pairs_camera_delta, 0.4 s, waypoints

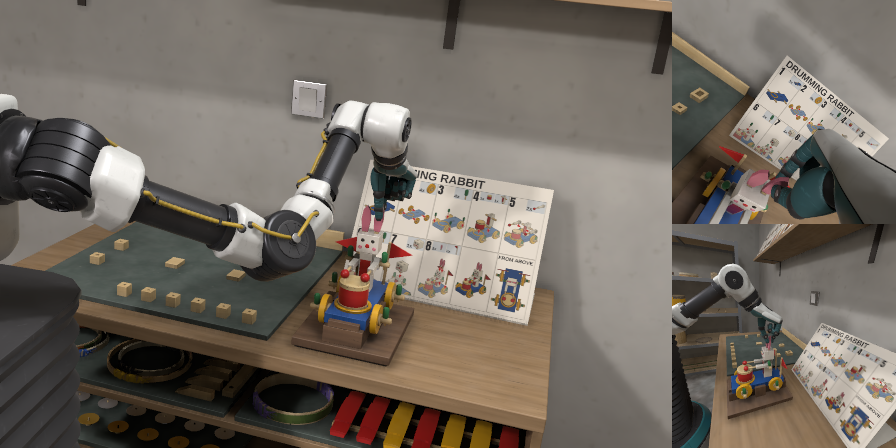R 87 -23 1501, -12 93 35, 32 -30 90, 0, tips 15 39 124, 16 56 126, 6 45 63, -10 43 56, -22 41 51. Base. Camera 690, 9 -94 -32

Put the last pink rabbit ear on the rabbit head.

position x=-3 y=+3 z=+0 rotation rx=+1.9 ry=+0.2 rz=-3.4 thumb thumb_x=+1 thumb_y=+7 thumb_z=-2 index index_x=+2 index_y=-8 index_z=-3 middle middle_x=+0 middle_y=-1 middle_z=+0 ring ring_x=+0 ring_y=+0 ring_z=+0 little little_x=+0 little_y=+0 little_z=+0 | base forward=+0 left=+0 turn_left=+0.0
